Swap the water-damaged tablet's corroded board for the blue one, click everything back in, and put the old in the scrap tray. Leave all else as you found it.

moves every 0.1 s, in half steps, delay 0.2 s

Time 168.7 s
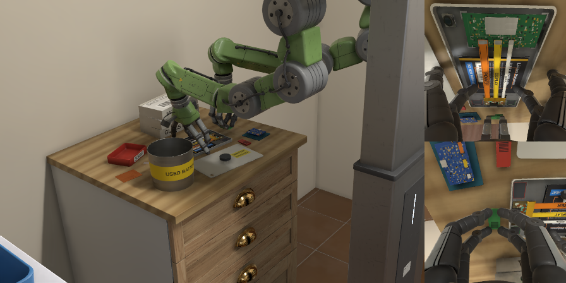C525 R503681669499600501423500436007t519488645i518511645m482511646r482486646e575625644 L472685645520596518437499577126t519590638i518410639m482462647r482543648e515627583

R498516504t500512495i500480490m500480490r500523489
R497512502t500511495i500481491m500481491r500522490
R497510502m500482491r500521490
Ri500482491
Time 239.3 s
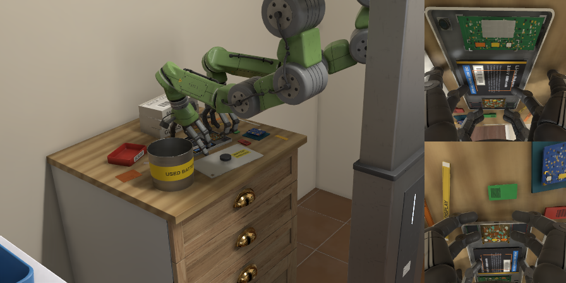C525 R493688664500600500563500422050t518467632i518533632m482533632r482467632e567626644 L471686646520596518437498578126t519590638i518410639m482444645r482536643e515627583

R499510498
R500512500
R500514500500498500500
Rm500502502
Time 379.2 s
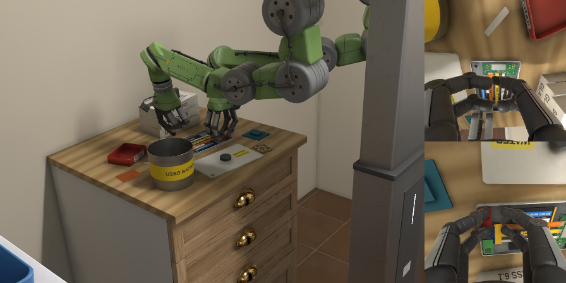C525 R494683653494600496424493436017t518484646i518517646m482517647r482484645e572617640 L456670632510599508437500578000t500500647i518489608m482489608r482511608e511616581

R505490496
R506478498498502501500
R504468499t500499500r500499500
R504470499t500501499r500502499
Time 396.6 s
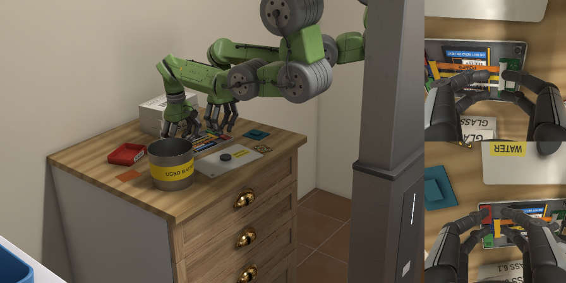C525 R494678653494600495423493436018t518483646i518517646m482517647r482483646e574615640 L463682639507600506424509436015t518516631i518485630m482485630r482516630e516614583

R530492503 L503454500t500509499i500491500m500491500r500508500e498490501
R556486508e546510495 L503416498t500514500i500486500m500486500r500514500e500476500
R570482510 L502410496t500514501i500485501m500485501r500514501e497476502
R567484509 L500428493500498500500e492486503
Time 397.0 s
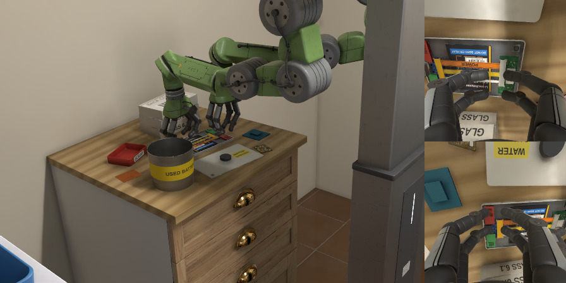C525 R499676654494600495423492436018t518483646i518517646m482517647r482483646e579615639 L463674639507600506424509436030t518524630i518478630m482478630r482522630e516612582

R543488508 L493446490497488500500e491492504
L485458484497476500500e488494501
R500500500 L476468478498466497500e489494498
L470474470499462498500r500501500e486494495
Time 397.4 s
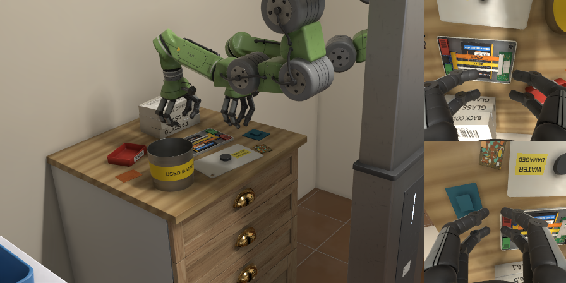C525 R509674655494600495423492436018t518483646i518517646m482517647r482483646e587616638 L462662637506600506430508429049t518533631i518468631m482468631r482532631e515610582

L464480462497462500500e485494494
L462488456497462500500
L465492456497462500500
L466496461497462500500
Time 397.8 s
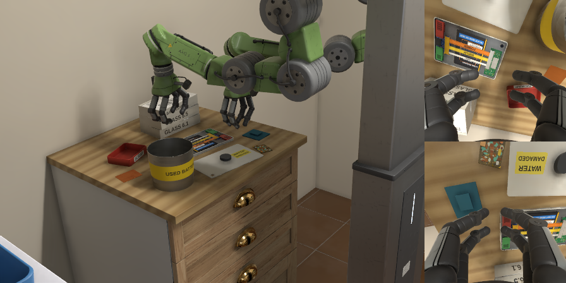C525 R508674655495600495423493436018t518483646i518517646m482517647r482483646e586616638 L453658629505600506455508411049t518533631i518468631m482467631r482533631e512608581

L468498464497462500500
L466500465497462500500
L468500464497462500500
L468498464498462501500
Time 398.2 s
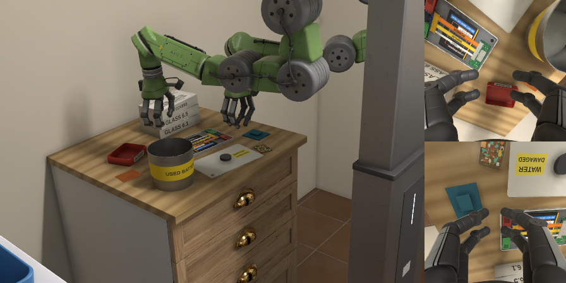C525 R508674655494600495423493436018t518483646i518517646m482517647r482483646e586616638 L447657622504600506477507403049t518533631i518468631m482467631r482533631e509607579

L468498464497462502500
L468498464496462501500
L468498464496462501500
L467498462497462502500
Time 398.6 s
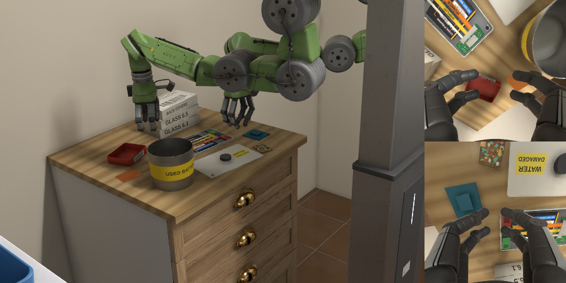C525 R508674655494600495423493436018t518483646i518517646m482517647r482483646e586616638 L438657614503600505508504400049t518533631i518468631m482467631r482533631e506605577

L467498462497462502500
L464500462497462502500
L463504460496462501500
L466510461496462501500
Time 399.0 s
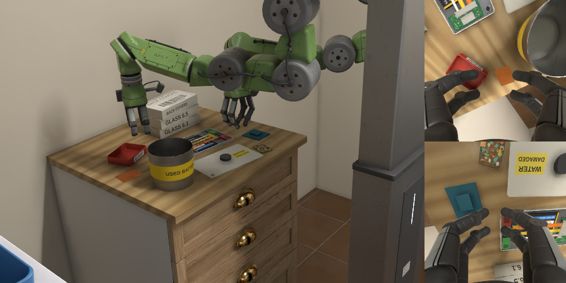C525 R508674655494600495423493436018t518483646i518517646m482517647r482483646e586616638 L431658606501600503535502406049t518533631i518468631m482467631r482533631e502604576

L469516466497462502500
L474526472497464502500
L482534479497470502500
L488544484498478501500
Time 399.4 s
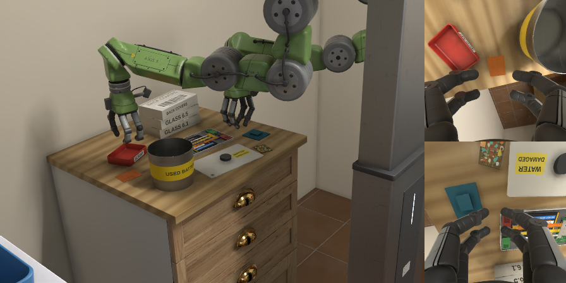C525 R508674655494600495423493436018t518483646i518517646m482517647r482483646e586616638 L424662599500600500558500419049t518533631i518468631m482467631r482533631e497604575

L492556489
L497568492
L502584499
L503592500
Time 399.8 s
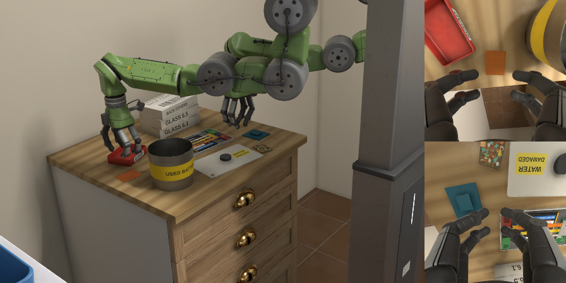C525 R508674655494600495423493436018t518483646i518517646m482517647r482483646e586616638 L422673597501600500564500423049t518533631i518468631m482467631r482533631e495608574

L503562500
L503524500
hold
hold
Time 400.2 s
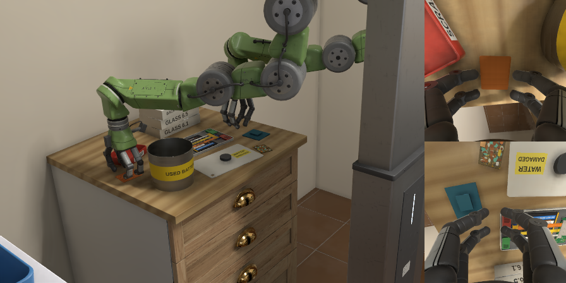C525 R508674655495600495423493436018t518483646i518517646m482517647r482483646e586616638 L422686597500600500564500423049t518533631i518468631m482467631r482533631e495613574

hold
L503498500500498500500
L503498500
R503500500
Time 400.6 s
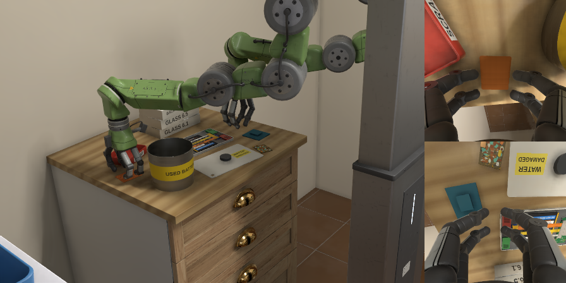C525 R508674655494600495423493436018t518483646i518517646m482517647r482483646e586616638 L422686597500600500564500423049t518533631i518468631m482467631r482533631e495613574

hold
hold
R504498499
hold
L503502500
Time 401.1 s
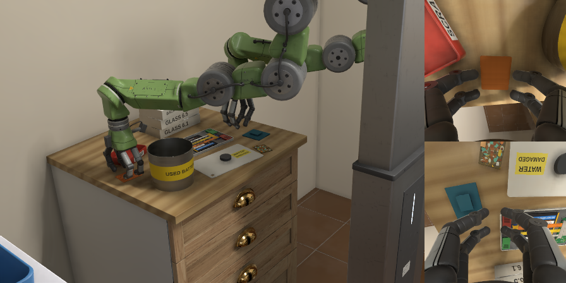C525 R509674655495600495423493436018t518483646i518517646m482517647r482483646e587616638 L422686597500600500564500423049t518533631i518468631m482467631r482533631e495613574

L502510499
L502514499
L502512499
L503508500
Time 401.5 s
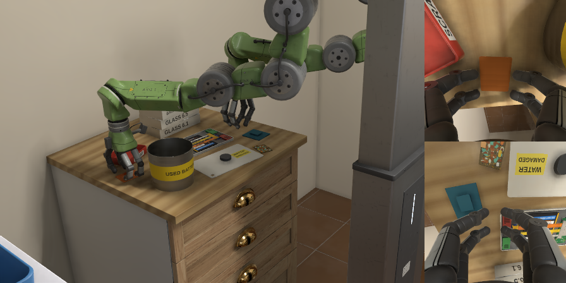C525 R508674655495600495423493436018t518483646i518517646m482517647r482483646e587616638 L422689597500600500564500423049t518533631i518468631m482467631r482533631e495614574

L503506500
L503504500
L504506499
L504508499500502500500
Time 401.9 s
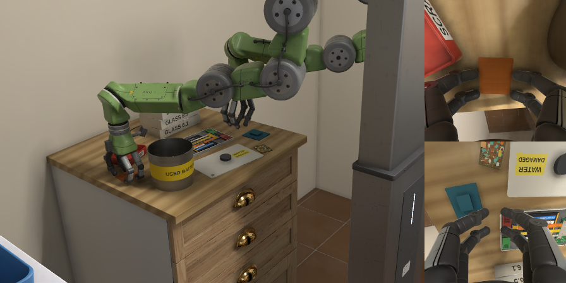C525 R509674655494600495423493436018t518483646i518517646m482517647r482483646e587616638 L422690597500600500564500423049t518533631i518468631m482468631r482533631e495614574

hold
Li500500501
Lr500500501
hold
Lt500495500i500505500m500505500r500494500
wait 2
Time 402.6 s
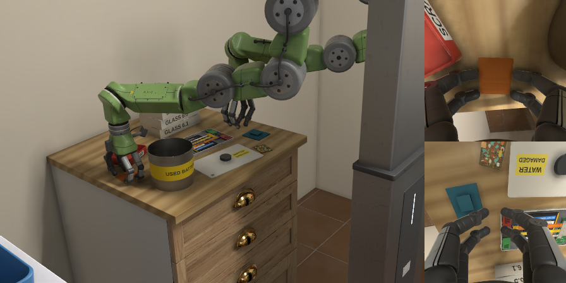C525 R509674655494600495423493436018t518483646i518517646m482517647r482483646e587616638 L422690597500600500564500423048t518532631i518468631m482468631r482533631e495614574

Li500501500m500501500r500498500
Lt500496499i500504499m500504499r500496499
Lt500494498i500507498m500507498r500494498
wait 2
L504504499
L504496499
L504488499
L504478499
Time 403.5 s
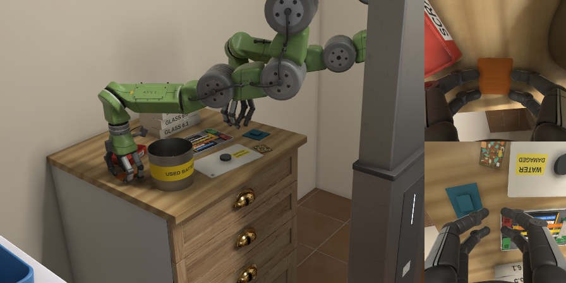C525 R508674655495600495423493436018t518483646i518517646m482517647r482483646e587616638 L422689597500600500564500423045t518530631i518469631m482469631r482529631e495614574

L503458500
L504430499
L504416499e503476500
L505418504
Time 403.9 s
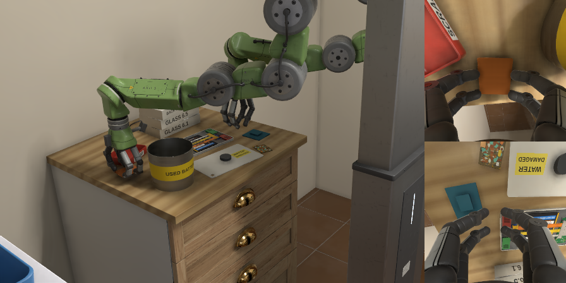C525 R508674655495600495423493436018t518483646i518517646m482517647r482483646e587616638 L422679597500600500564500423045t518530631i518469631m482469631r482529631e496611574

L510430507499504498500
L515442514500512500500
L523456520500522500500
L530464530500532500500
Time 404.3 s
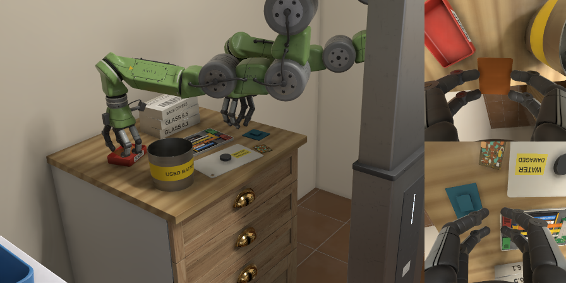C525 R508674655495600495423493436018t518483646i518517646m482517647r482483646e587616638 L424666599499600500559501419045t518530631i518469631m482469631r482529631e497607574

L539472538499538498500
L546480545499538498500
L550488550500538500500
L550494550500538500500
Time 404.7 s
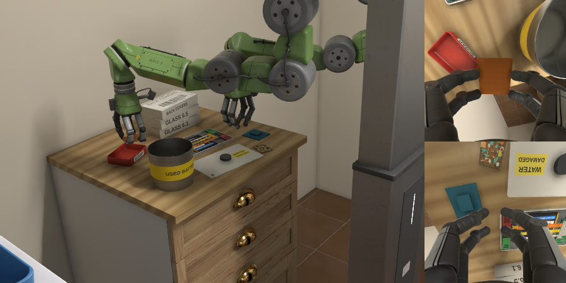C525 R509674655495600495423493436018t518483646i518517646m482517647r482483646e587616638 L432661607499600500536500407045t518530631i518469631m482469631r482529631e502605576

L549498548499538498500
L548498547499538498500
L546498545502538499500
L545498544502538499500
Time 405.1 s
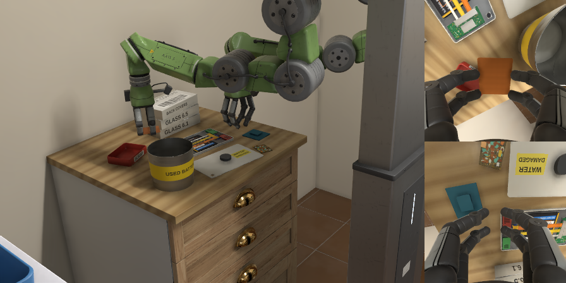C525 R509674655495600495423493436018t518483646i518517646m482517647r482483646e587616638 L440660616499600499513499401045t518530631i518469631m482469631r482529631e507606579

L545500544500538500500
L545500544500538500500
L545500544502538499500
L545498544502538499500
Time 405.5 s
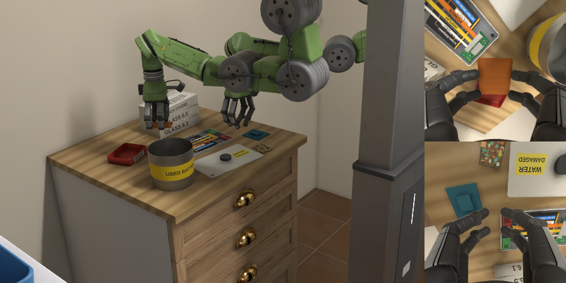C525 R509674655495600495423493436018t518483646i518517646m482517647r482483646e587616638 L450661626499600499482499402045t518530631i518469631m482469631r482529631e512608581

L545498544500538500500
L546500545500538500500
L548500547500538500500
L551504551500538500500
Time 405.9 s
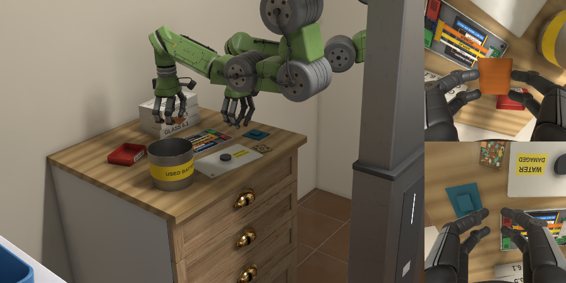C525 R509674655495600495423493436018t518483646i518517646m482517647r482483646e587616638 L458661635499600500459499409045t518530631i518469631m482469631r482529631e515608583

L550510550499536498500
L546518545500538497500
L538524537502536499500
Re498498501 L530532527503534500500e507528510
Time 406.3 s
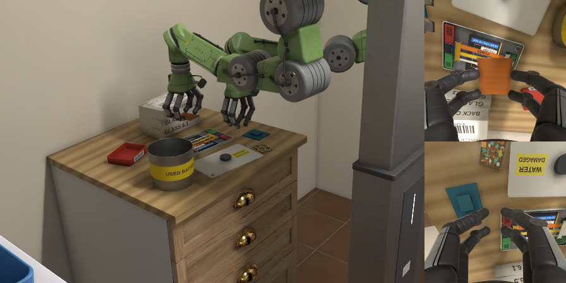C525 R509674655494600495423493436018t518483646i518517646m482517647r482483646e587616638 L469664646500600499433499425045t518530631i518469631m482469631r482529631e517610587

L522540519500524500500
L513550510500512500500
L506566505
L504590502
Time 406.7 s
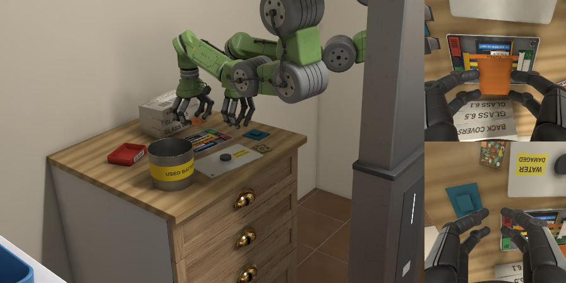C525 R509674655494600495423492436018t518483646i518517646m482517647r482483646e587616638 L472673650500600499423499436045t518530631i518469631m482469631r482529631e519615588

L502580499
L503542498
L502508499
hold
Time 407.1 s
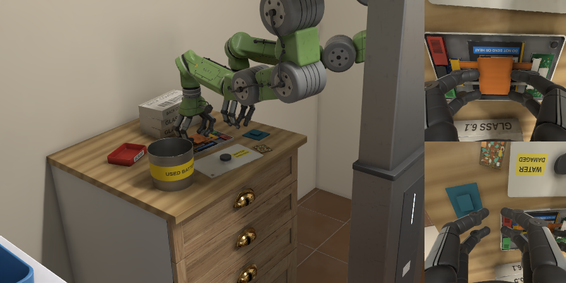C525 R509674655494600495423493436018t518483646i518517646m482517647r482483646e587616638 L473686650500600499424500436045t518530631i518469631m482469631r482529631e519621588

hold
hold
L500500497
L499502498
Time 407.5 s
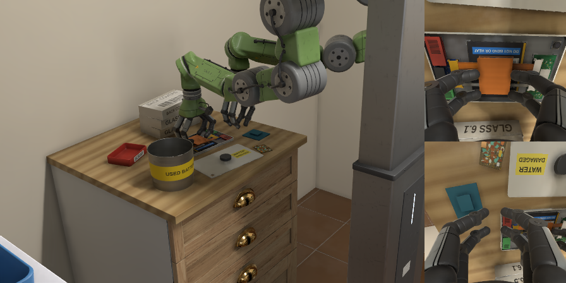C525 R509674655494600495423493436018t518483646i518517646m482517647r482483646e587616638 L473686650500600500424500436045t518530631i518469631m482469631r482529631e519621588

hold
L499500498
L500502497
L502504499
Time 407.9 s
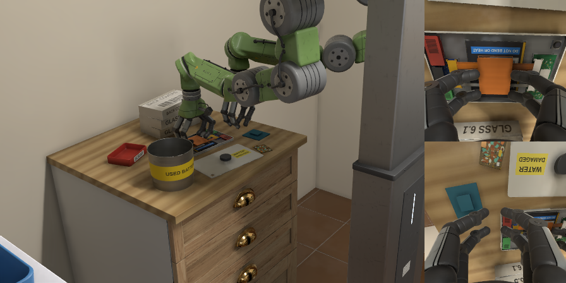C525 R509674655495600495423493436018t518483646i518517646m482517647r482483646e587616638 L472686650500600500424500435045t518530631i518469631m482469631r482529631e519621588

L502506499
L502506499
hold
hold
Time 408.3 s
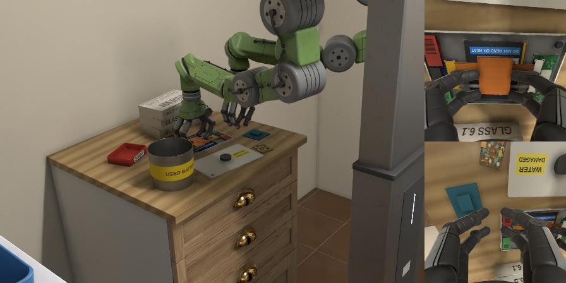C525 R509674655494600495423493436018t518483646i518517646m482517647r482483646e587616638 L472687650500600500424500435045t518530631i518469631m482469631r482529631e519621588

Lt500496499i500506498m500505498r500496499
Lt500499500i500502500m500502500r500499500
Lt500501500i500499500m500499500r500501500
Lt500502500i500498500m500498500r500502500
Lt500503500i500497502m500497501r500503500
Lt500504502m500497502r500504502
Lt500502502
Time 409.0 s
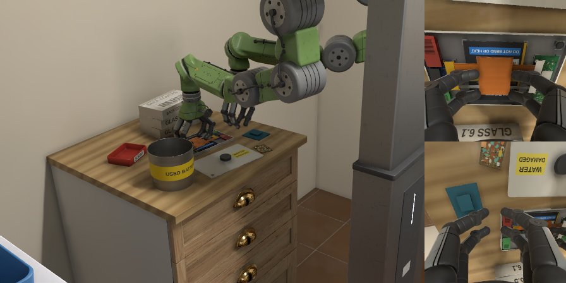C525 R509674655494600495423493436018t518483646i518517646m482517647r482483646e587616638 L472688650500600500424500435048t518532631i518468631m482468631r482531631e519621588

hold
Li500498501
L502494499i500498501
L503488498t500501500
L508482494
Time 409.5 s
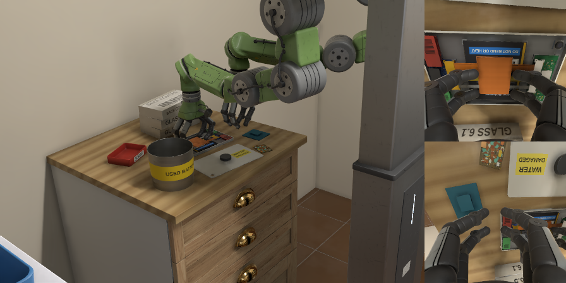C525 R509674655494600495423493436018t518483646i518517646m482517647r482483646e587616638 L472687649500600500424500435051t518533633i518467633m482466633r482534633e519621588

L514478489502498499500
L510484490t500499500i500501500
Lt500499500
L502500499
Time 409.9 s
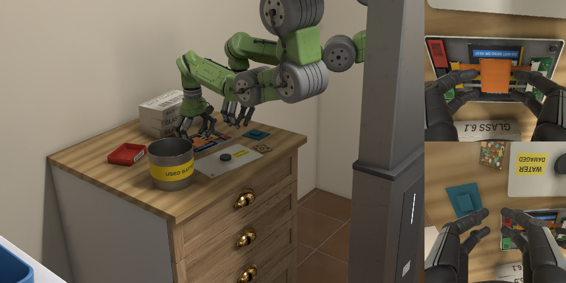C525 R509674655494600495423493436018t518483646i518517646m482517647r482483646e587616638 L474684648500600500424500435052t518534633i518466633m482466633r482534633e520620586

hold
hold
L502498499
Lt500495498i500505498m500506498r500494498
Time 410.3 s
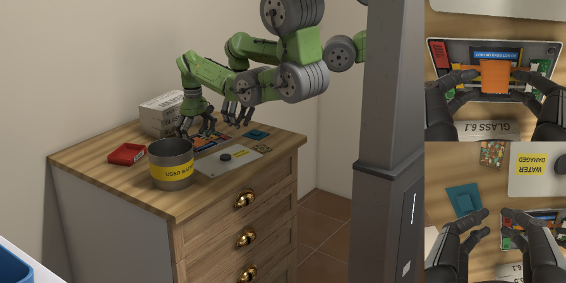C525 R509674655495600495423493436018t518483646i518517646m482517647r482483646e587616638 L474684648500600500424500435051t518533633i518466633m482466633r482534633e520620586

L502502499t500489498i500511498m500512498r500489498
L502504499t500489498i500511498m500512498r500488498
L502504499i500506499m500506499r500494499
L502504499t500495499i500506499m500505499r500495499
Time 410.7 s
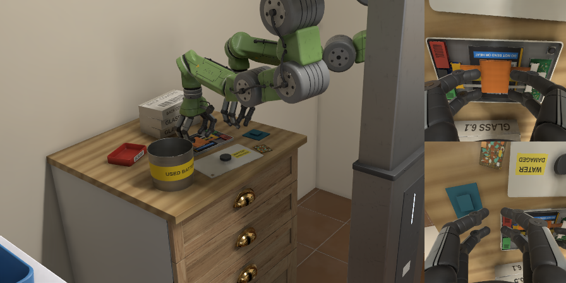C525 R509674655494600495423493436018t518483646i518517646m482517647r482483646e587616638 L474684648500600500424500435034t518525631i518475632m482475631r482525631e520621586

L502504499t500493497i500511495m500510495r500490496
L502502499t500502500i500503500m500502500r500498500
L502502499t500501499i500505498m500505498r500496498
L502504499t500491496i500516492m500517492r500483492
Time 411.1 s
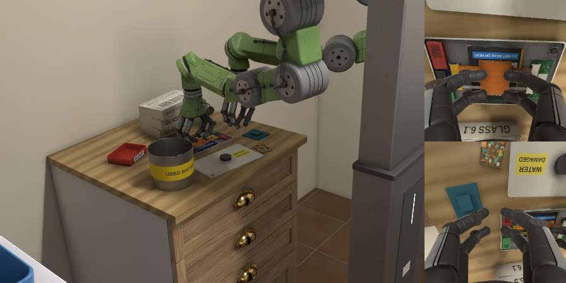C525 R509674655494600495423493436018t518483646i518517646m482517647r482483646e587616638 L474685648500600500424500435021t518520630i518483629m482482629r482518629e520621586

L502504499t500499501i500498501m500498501r500502501
L503504500500502503500
L503504500i500489505
L502504499500500500500
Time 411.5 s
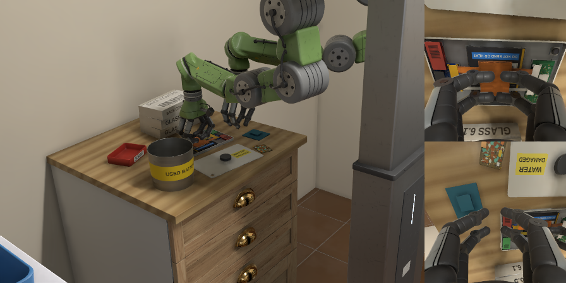C525 R509674655494600495423493436018t518483646i518517646m482517647r482483646e587616638 L474686648499600500424500436019t518519630i518484629m482483629r482517629e520621586

L502506499
L502508499
L502510499
L502512499
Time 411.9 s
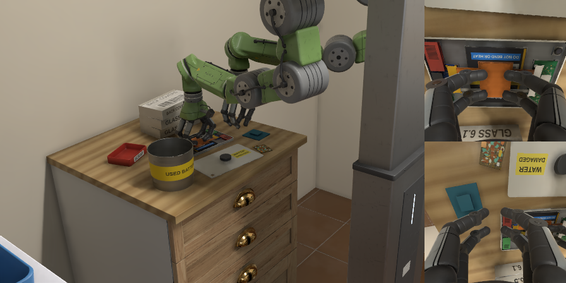C525 R509674655494600495423493436018t518483646i518517646m482517647r482483646e587616638 L474688648500600500424500435023t518520630i518481630m482480630r482520630e520622586

L502516499m500500501
L502520499r500500501
L502524499i500499501
L502526496i500499502
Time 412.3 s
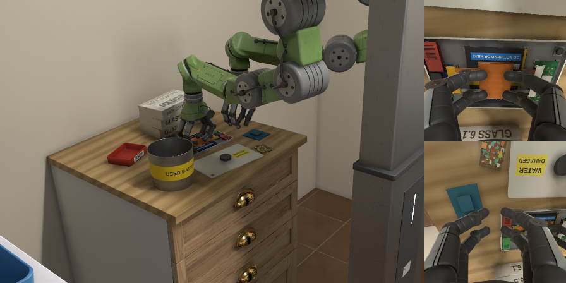C525 R509674655494600495423492436018t518483646i518517646m482517647r482483646e586616638 L474688648499600500424500435023t518520630i518480629m482480630r482520630e520622587

L502530496t500500502m500500502r500500502
L502532496t500500501i500500501m500501501r500499501
L502532499t500496499i500506498m500507498r500494498
L502526499t500492497i500512495m500512495r500488495
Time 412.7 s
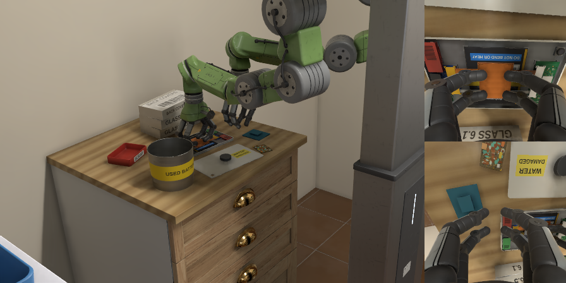C525 R509674655494600495423492436018t518483646i518517646m482517647r482483646e586616638 L474688648499600501424500435023t519520629i518480629m482480629r482520630e520622587

L500514497t500489496i500517493m500517492r500483492
L502500496t500491498i500513496m500512495r500487495
L504484499t500498501i500503500m500503500r500497500
L506470501t500511507i500486507m500487507r500513507
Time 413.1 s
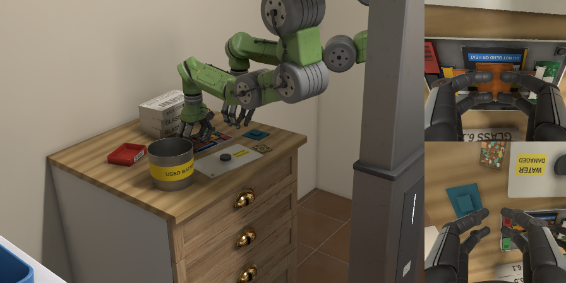C525 R508674655495600495423493436018t518483646i518517646m482517647r482483646e586616638 L473689648500600500424500435000t518510625i518494623m482493623r482507624e520622587

L506462498t500511505i500485507
L505474496t500508504
hold
hold
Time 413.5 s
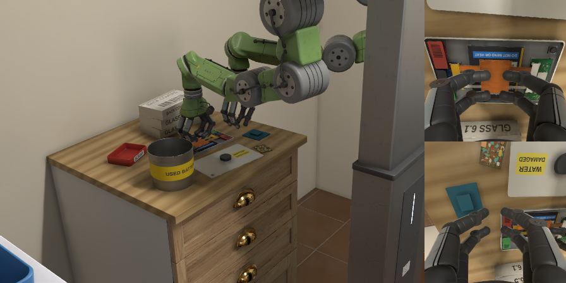C525 R509674655494600495423492436018t518483646i518517646m482517647r482483646e587616638 L474683648500600500424500435022t518520631i518482630m482482630r482518630e520620586

R500500500 L500498500
L500494500
hold
hold
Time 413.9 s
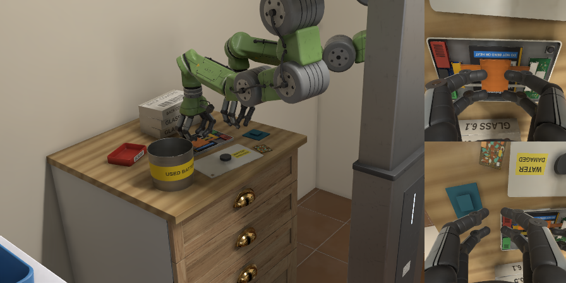C525 R509674655495600495423493436018t518483646i518517646m482517647r482483646e587616638 L474683648500600500424500435024t519520631i518480630m482480630r482519630e520620586

hold
hold
R499500506500484503500t500497500i500503500m500503499r500497500e497516502 L509498488500514500500t500502499i500497500m500497500r500503500e498498501
R500502513501468504500t500491500i500509500m500509499r500491500e497514502 L516498478500530500500t500506499i500494500m500493500r500507500e513508480
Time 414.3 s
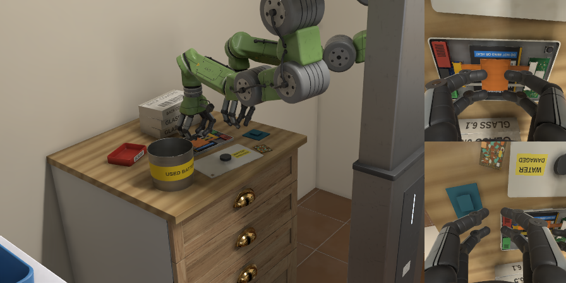C525 R509674655494600495423493436018t518483646i518517646m482517647r482483646e587616638 L474683648500600500424500435024t519520631i518480630m482480630r482519630e520620586

R499502516500460507500t500486500i500514500m500514500r500486500 L518500471500538500500t500506500i500494500m500494500
R501502514500460507500t500483500i500518500m500518500r500483500 L518500471500538500500
R499504516501460504500t500482500i500519500m500519500r500481500 L521500472500538500500
R498502517501460504500t500482500i500519500m500519500r500481500 L521500472500538500500
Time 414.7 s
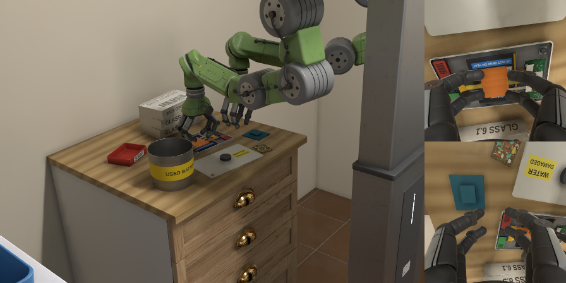C525 R508675658492599493445489417049t518467647i518532647m482532647r482468647e587618639 L477683643500600500409500458036t519526631i518474630m482474630r482526631e523622582

R499502516500460507500t500482500i500519500m500519500r500480500 L520500473500538500500
R499502516500462507500t500482500i500519500m500519500r500481500 L518500474499538498500
R499504516501462504500t500487500i500514500m500514500r500486500 L520498473499536498500
R498502517502460506500 L520498473500536500500
